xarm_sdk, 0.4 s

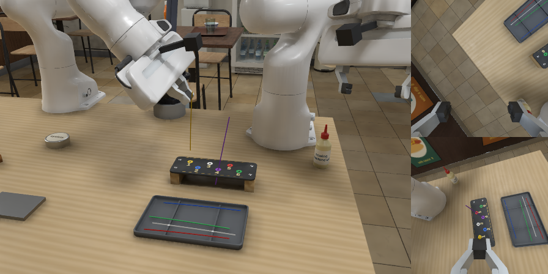R 349 223 197, -17 65 -74, 98 3 -20, 0. L 338 549 245, 36 0 -93, -47 -87 -18, 80. Camera 973 519 431, -84 -34 -42, -38 93 -1
right.set_servo_cartesian([349.4, 222.9, 197.4, -165.3, -39.9, 82.5])
right.set_gripper_position(0)
left.set_servo_cartesian([337.8, 548.7, 245.1, -169.3, -18.1, -31.7])
left.set_gripper_position(850)

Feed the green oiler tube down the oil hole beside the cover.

right.set_servo_cartesian([320.9, 222.0, 191.5, -179.9, -42.5, 105.4])
left.set_servo_cartesian([337.7, 548.7, 245.2, -169.3, -18.1, -31.7])
